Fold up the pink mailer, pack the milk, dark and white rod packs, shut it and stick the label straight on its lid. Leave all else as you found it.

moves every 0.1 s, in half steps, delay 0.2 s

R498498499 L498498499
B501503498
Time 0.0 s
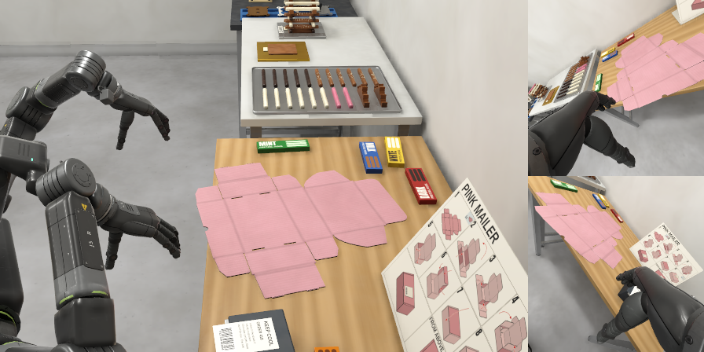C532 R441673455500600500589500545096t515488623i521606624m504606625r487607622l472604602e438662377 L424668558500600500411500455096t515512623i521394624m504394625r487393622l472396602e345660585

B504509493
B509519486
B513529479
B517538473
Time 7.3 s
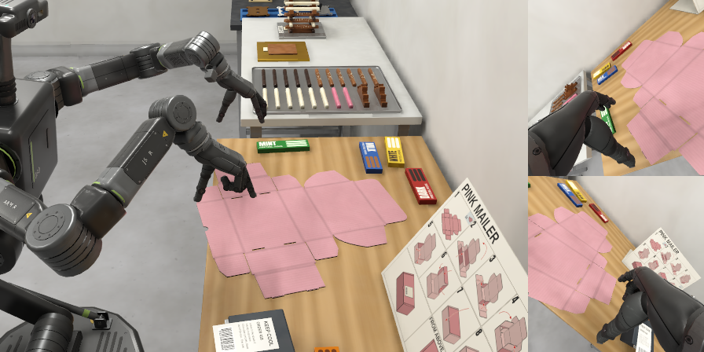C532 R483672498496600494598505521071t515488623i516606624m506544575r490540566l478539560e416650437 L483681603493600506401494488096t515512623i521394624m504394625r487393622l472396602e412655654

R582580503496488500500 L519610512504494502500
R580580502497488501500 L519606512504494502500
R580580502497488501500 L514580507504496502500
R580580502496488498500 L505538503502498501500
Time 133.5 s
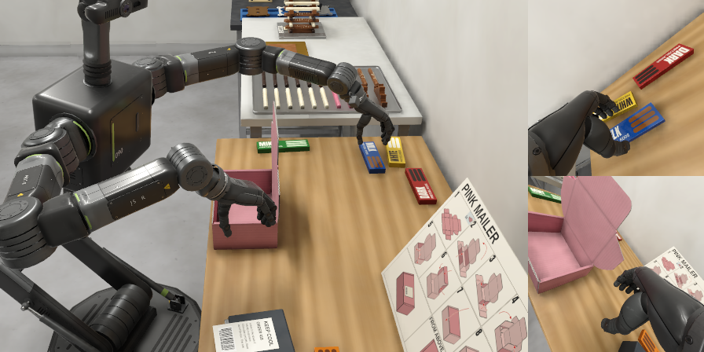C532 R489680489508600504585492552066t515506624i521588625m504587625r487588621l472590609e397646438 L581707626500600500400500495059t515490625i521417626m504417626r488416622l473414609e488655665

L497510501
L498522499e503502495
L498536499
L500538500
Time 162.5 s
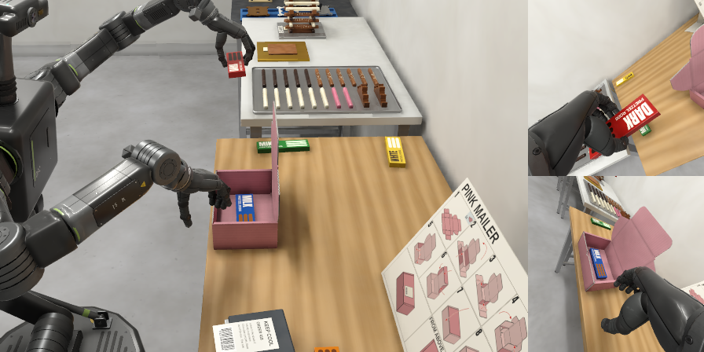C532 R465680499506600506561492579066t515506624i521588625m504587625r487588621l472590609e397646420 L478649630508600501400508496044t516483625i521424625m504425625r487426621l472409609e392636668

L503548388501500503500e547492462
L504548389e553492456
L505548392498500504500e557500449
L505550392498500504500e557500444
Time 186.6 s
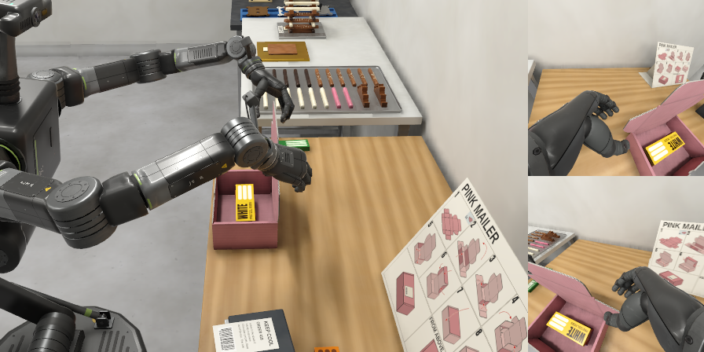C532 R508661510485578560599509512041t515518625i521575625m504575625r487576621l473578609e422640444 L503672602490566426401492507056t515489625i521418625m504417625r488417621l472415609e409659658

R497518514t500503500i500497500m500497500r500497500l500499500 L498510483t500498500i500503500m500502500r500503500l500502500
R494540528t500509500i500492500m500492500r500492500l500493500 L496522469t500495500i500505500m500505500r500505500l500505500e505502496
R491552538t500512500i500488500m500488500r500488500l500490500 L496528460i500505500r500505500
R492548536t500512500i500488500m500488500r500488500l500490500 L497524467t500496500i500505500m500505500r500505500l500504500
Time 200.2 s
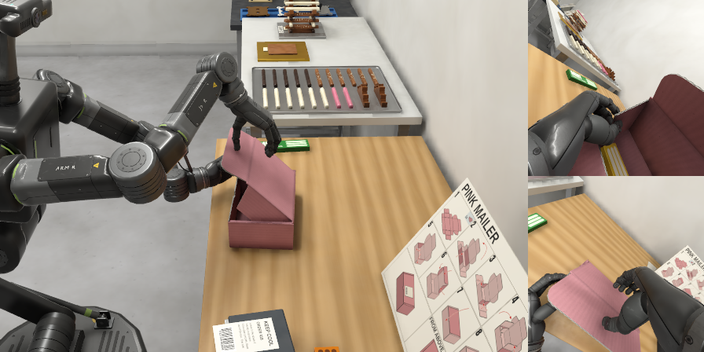C532 R490670551487599499599513508059t515509624i521584626m504584626r487585621l473587610e437648484 L493698576598499478479505402000t518452620i523440622m503440621r488425621l472423609e407707630

R499540497502500471500
R507538499502500467500
R514538499503500470500
R513528500501500480500
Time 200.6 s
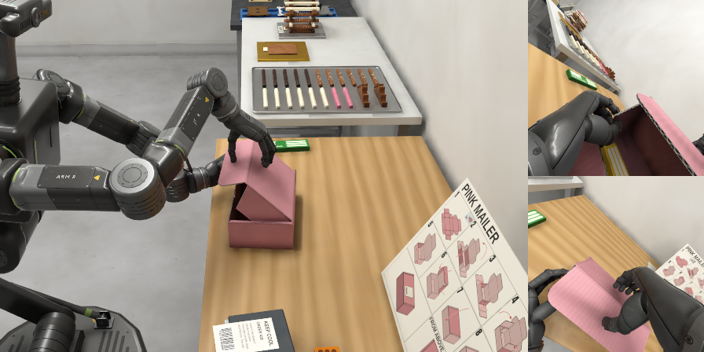C532 R490678551499600500600501508059t515509624i521584626m504584626r487585621l473587610e436655478 L493698576598499479479505402000t518452620i523440622m503440621r488425621l472423609e407707630

R507516499
hold
hold
R501502498t501502500
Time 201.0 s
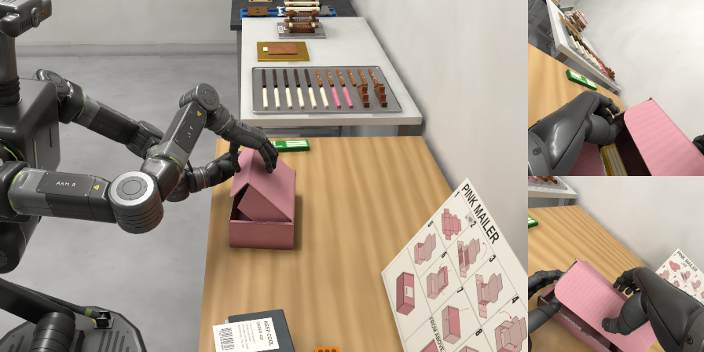C532 R492682551510600501599490508061t514507624i521584626m504584626r487585621l473587610e436658476 L493698576598499479479505402000t518452620i523440622m503440621r488425621l472423609e407707630

Rt503517500
Rt503518501
Rt503517500
Rt503511500i500498500
Rt502508500i500497500
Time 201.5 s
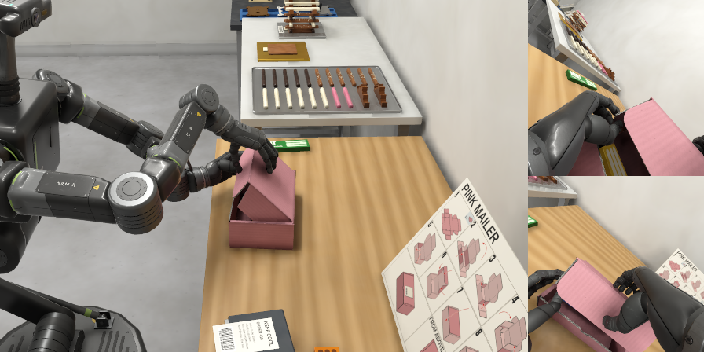C532 R492682551510599501599490508053t515516625i521585626m504584625r487585621l473587610e436658476 L493697576598499479479505402000t519452620i523440622m503440620r488425621l472423609e407707630

hold
hold
hold
Rt501507499
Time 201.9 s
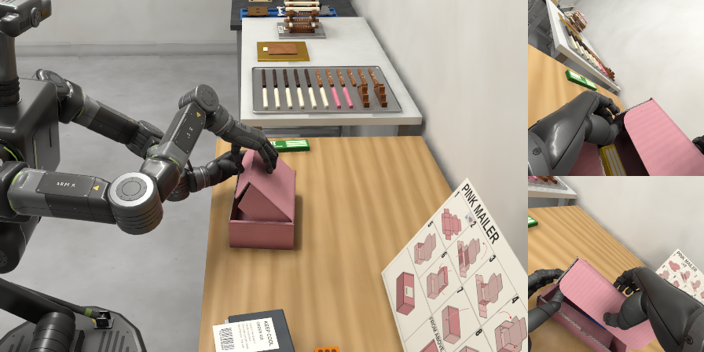C532 R492682551510599501599490508052t515517626i521585626m504584625r487585621l473587610e436658476 L493697576598499479479505402000t519452620i523440622m503440620r488425621l472423609e407707630

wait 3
Lt498508500i500493499m500492499
Lt496517501i498493499m501493498
Lt497517501i497493499m501493498
Lt497516502i499491500m501491501
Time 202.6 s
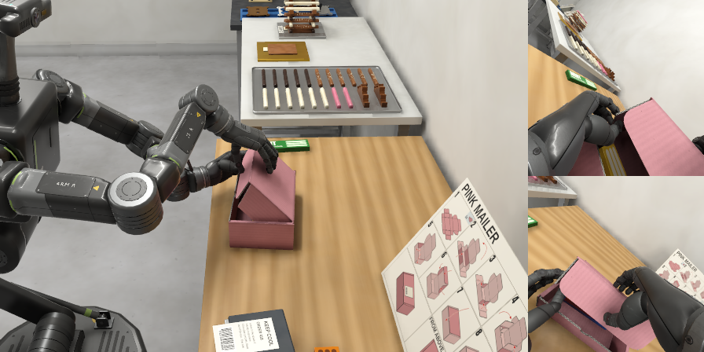C532 R492682551510599501599490508052t515517626i521585626m504584625r487585621l473587610e436658476 L493698576598499479479505402007t518457619i523436621m503436619r488425621l472423609e407707630

Lt498506503i500497502m500497503
Lt498501503i500503502m500503503
Li500507501m500506502
Lt499499501i500504501m500503502
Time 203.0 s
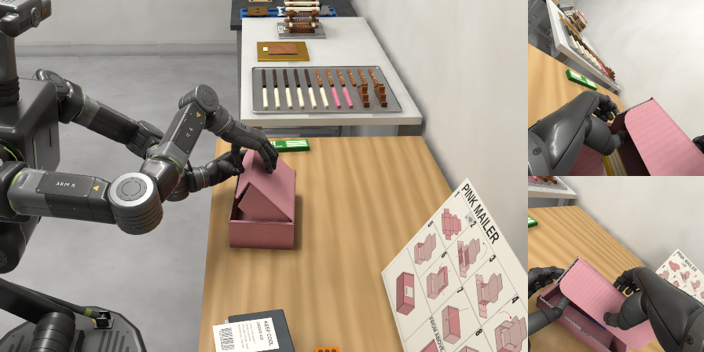C532 R492682551510599501599490508052t515517626i521585626m504584625r487585621l473587610e436658476 L493698576598499478479505402026t514471623i522430623m504431621r488425621l472423609e407707630

Li500500502m500500503
Lm500498503
Li500499501m500499502
hold
hold
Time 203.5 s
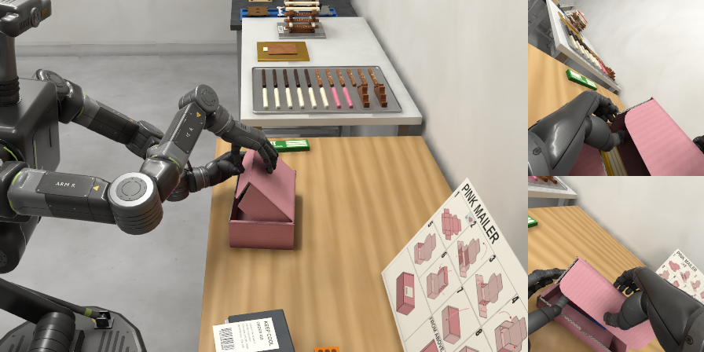C532 R492682551510599501599490508052t515517626i521585626m504584625r487585621l473587610e436658476 L493698576598499478479505402023t513471624i521433625m504433625r488425621l472423609e407707630

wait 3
L499500502
hold
hold
L498498499
hold
L489498499
L475500500e478522499
L461502502e463534501
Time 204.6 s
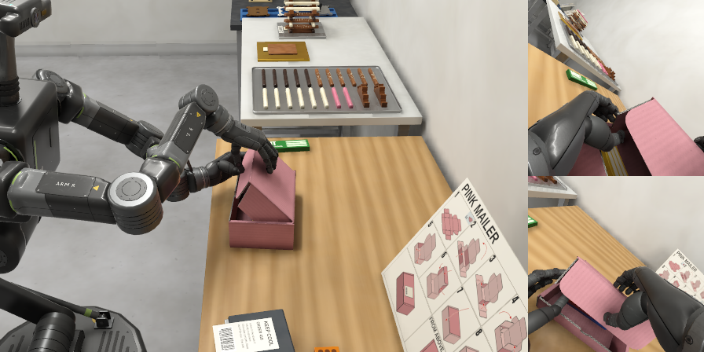C532 R492682551510599501599490508052t515517626i521585626m504584625r487585621l473587610e436658476 L493698576598499478479505402023t513471624i521433625m504433625r488425621l472423609e407708630

L452502504e455540499
L446498508e451540503
L439496513e441544505
L437488530e431542515
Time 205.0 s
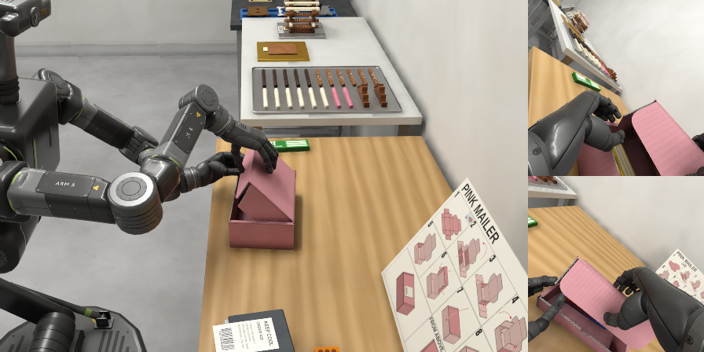C532 R492682551510599501599490508052t515517626i521585626m504584625r487585621l473587610e436658476 L483699577598499478478505402023t513470624i521433625m504433625r488425621l472423609e399714630

L441478555e436522541
L452466574e440506557
L462454584e447494562
R496506500499500493500 L474444583e460482563
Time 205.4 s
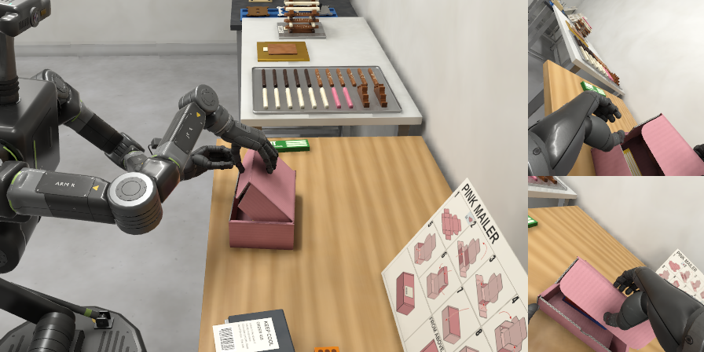C532 R492682551510599501599490508052t515517626i521585626m504584625r487585621l473587610e436658476 L473695586598499478478505402023t513470624i521433625m504433625r488425621l472423609e386719637

R487518500499500481500 L482434581e476468567
R479530500499500472500 L488444561e490466553
R475536500497500467500 L492466532
R479532500499500472500e495520484
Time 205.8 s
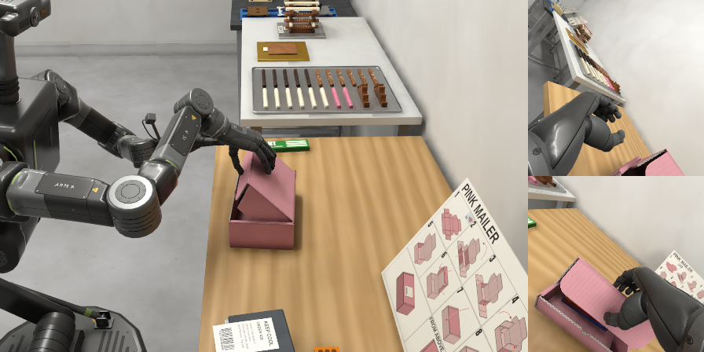C532 R490685551523597500597477508051t515518625i521585626m504584625r487585621l473587610e436660473 L469684602598499478478505403023t513470624i521433625m504433625r488425621l472423609e380715649

L501498498
hold
hold
hold
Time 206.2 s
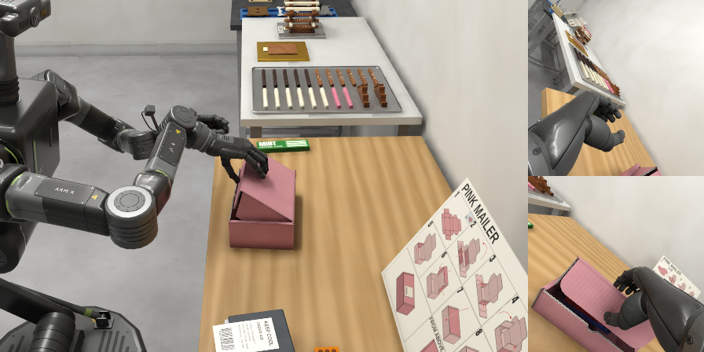C532 R488688551532595500594468508051t515518625i521586626m504585626r487585621l473587610e435663471 L469683602598499478478505402023t513470624i521433625m504433625r488425621l472423609e380714650

Rt502512499
Rt503520499
hold
Rt501515499i500495500m500498500
Rt500509499i500494500m500497500
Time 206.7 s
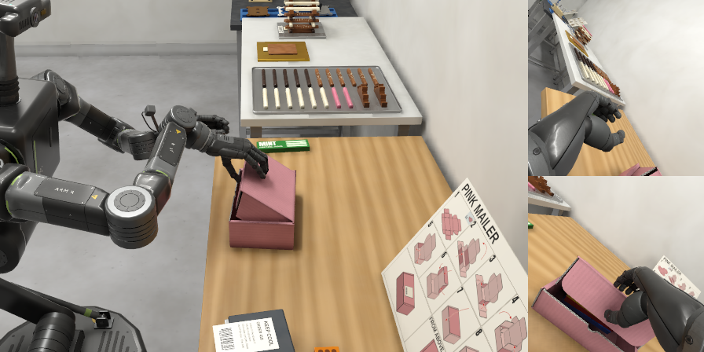C532 R488688551532595500594468508043t516528626i521586625m504585626r487585621l473587610e435663471 L469683603598499478479505402023t513470624i521433625m504433625r488425621l472423609e381714650

Rt500506499
Rt500506499
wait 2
R492518498499500486500
R485534499496500473500
R480548499496500464500
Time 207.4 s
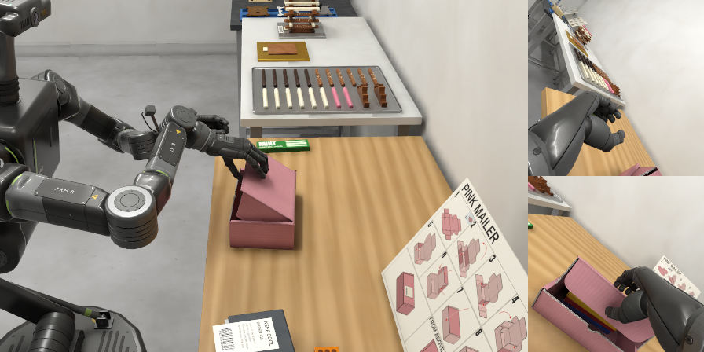C532 R488688551533594500594467508042t516528626i521586625m504585626r487585621l473587610e435663471 L469683603598499478479505402023t513470624i521433625m504433625r488425621l472423609e380714650

R485544499496500464500
R489532499497500476500
hold
hold
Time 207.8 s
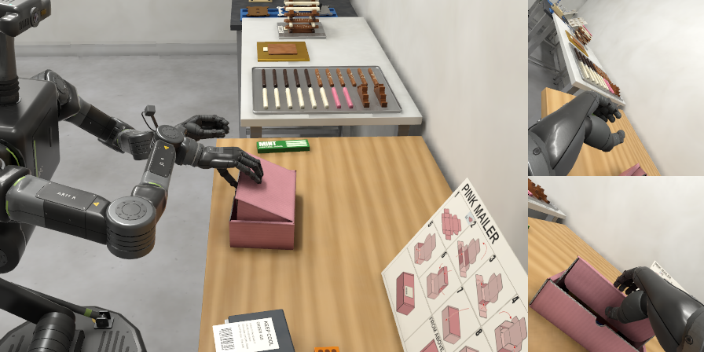C532 R486696551554584499584446509042t516528627i521586625m504585626r487585621l473587610e433670470 L469683603598499478479505402023t513470624i521433625m504433625r488425621l472423609e380714650

hold
R499500497506506514500t500503499i500497500m500499500 L499498502512510504500
R497496496513512527500t500499500i500499500m500499500 L499500506524518506500
R497492496510510537500i500501500m500501500r500501500l500501500e504486509 L501498512532524508500
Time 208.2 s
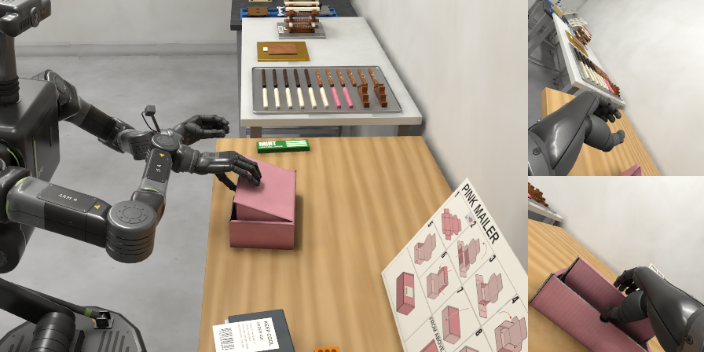C532 R486696551555584499583445509042t516528627i521586625m504585626r487585621l473587610e433671470 L469683603598499478478505403023t513470624i521433625m504433625r488425621l472423609e380713651

R497492496503506538500t501500500i500501500m500501500r500502500l500502500e506480510 L502500510531524510500
R497490496501502537500t500501499i500502500m500501500r500503500l500503500e506476510 L502498508531524510500
R496490495501502537500t500500499i500502500m500501500r500504500l500503499 L502500505531524510500
R496492495499500536500t500491499i499508500m499506500r500508500l500507497 L502498505531524510500
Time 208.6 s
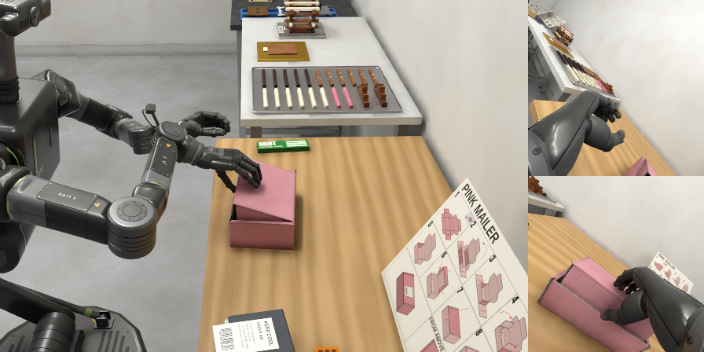C532 R484695551535594500594465502049t516524627i522588625m505589626r487586622l472589609e434668472 L469684604593510465463522410023t513470624i521433625m504433625r488425621l472423609e375703663

R495494497498500533500t499482498i499515499m499512499r500512500l500510496 L501498507531524510500
R494504499t499478498i499517497m499516499r500511500 L502496508531524510500
R493514501t499485499i500508499m499514499r500508500l499507497 L503498506531524510500
R491522500501500498500i500500501m499506500r500502500l499504498 L503498506531524510500
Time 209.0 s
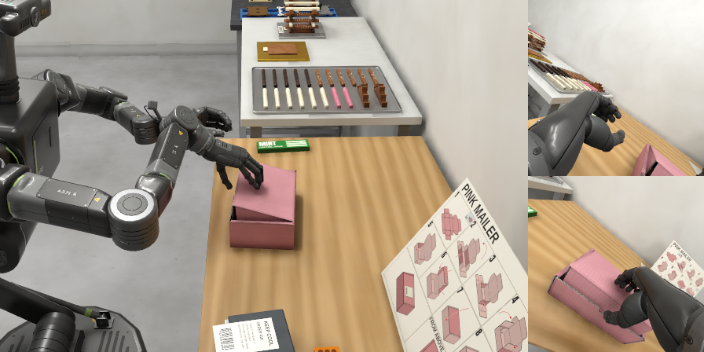C532 R483695551513599500599487502071t516513625i521601625m504599625r487597622l473595607e435666474 L470685605585525454448536423023t513470624i521433625m504433625r488425621l472423609e371691672

R492524498i500496502r500499500l499502499 L502498505532526508500
R495526497501500498500i500495502m500497501l499500500 L503498506532524508500
R496526498i500495502m500496501l500499501 L503498506531524510500
R496524498i500495502m500495501r500498500l500498501 L504498505531524510500
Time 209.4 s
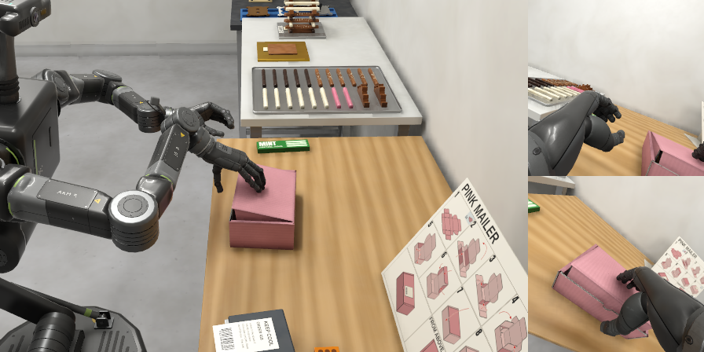C532 R481698551514599500599486502090t515502625i521606624m504609624r487601622l472599605e435668473 L470686606575540447434547442023t513470624i521433625m504433625r488425621l472423609e367680677

R496518498m500495501r500497500l500498501 L503498504531524510500
R496512498i501497501m501494501r500496500l500497501 L502498505531524510500
Rr500496500l500496502 L502498505531524510500
Rm501493501r500496500 L503498506531524510500
